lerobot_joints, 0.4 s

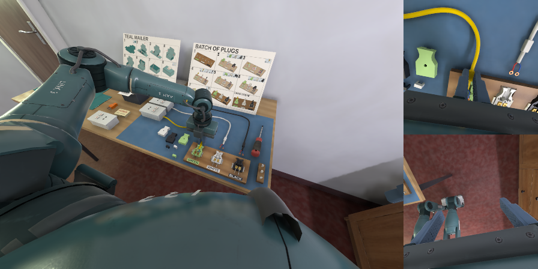R joints -6 111 11 126 110 -82 37, 327 -350 201, 0 0 -100, 0 -100 0, 110. L joints 93 40 -112 106 -93 70 -114, 429 168 27, 0 0 -100, 1 -100 0, 10. Torso joints 356. Base. Head 23 49. Camera 100 30 482, 61 26 -75, 39 -92 0
{"right_j1.pos": -5.7, "right_j2.pos": 111.0, "right_j3.pos": 11.3, "right_j4.pos": 125.8, "right_j5.pos": 110.0, "right_j6.pos": -82.0, "right_j7.pos": 37.5, "right_grip.pos": 100, "left_j1.pos": 93.3, "left_j2.pos": 40.4, "left_j3.pos": -112.4, "left_j4.pos": 106.2, "left_j5.pos": -93.1, "left_j6.pos": 70.2, "left_j7.pos": -113.9, "left_grip.pos": 9, "t1.pos": 356.5, "forward.pos": 0.0, "left.pos": 0.0, "turn_left.pos": 0.0, "pan.pos": 22.9, "tilt.pos": 48.6}

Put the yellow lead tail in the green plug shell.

{"right_j1.pos": -5.4, "right_j2.pos": 110.9, "right_j3.pos": 11.3, "right_j4.pos": 125.8, "right_j5.pos": 110.1, "right_j6.pos": -82.2, "right_j7.pos": 37.5, "right_grip.pos": 100, "left_j1.pos": 93.9, "left_j2.pos": 40.9, "left_j3.pos": -112.0, "left_j4.pos": 106.9, "left_j5.pos": -92.8, "left_j6.pos": 70.7, "left_j7.pos": -113.6, "left_grip.pos": 0, "t1.pos": 355.9, "forward.pos": 0.1, "left.pos": 0.0, "turn_left.pos": 0.0, "pan.pos": 22.8, "tilt.pos": 48.6}
